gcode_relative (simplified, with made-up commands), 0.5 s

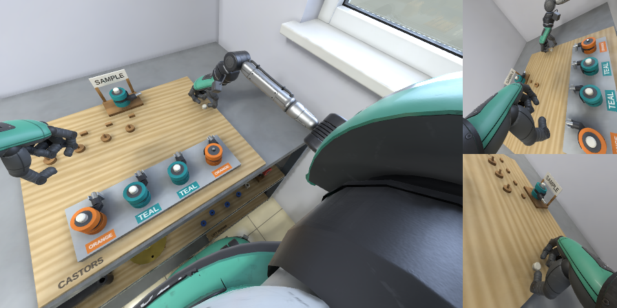R 584 -292 21, 1 0 -100, 83 55 1, 15, tips 17 26 107, 17 68 108, 6 44 74, -10 40 66, -21 39 60. L 447 109 155, 0 0 -100, -64 77 0, 15, tips 17 -25 106, 17 -68 107, 6 -43 74, -10 -40 66, -21 -39 60. Base. Camera 116 -44 498, 41 -37 -84, -57 -82 7

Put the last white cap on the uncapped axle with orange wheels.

T1 G91 G1 X-0.1 Y-0.6 Z-8.2 A0.0 B0.0 C0.0 S5.8
T1 M100 (index) 1.0 -5.7 0.1
T2 G91 G1 X0.0 Y0.0 Z0.0 A0.0 B0.0 C0.0 S15.9
